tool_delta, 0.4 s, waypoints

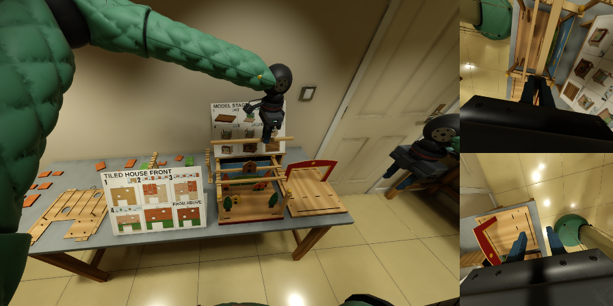R 577 430 345, 0 100 0, 9 0 -100, 40. L 134 341 480, -1 100 0, -9 0 100, 11. Base. Camera 721, 0 65 76, 100 1 0

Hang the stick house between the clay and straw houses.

R499499499500500500500 L494496626500500500489
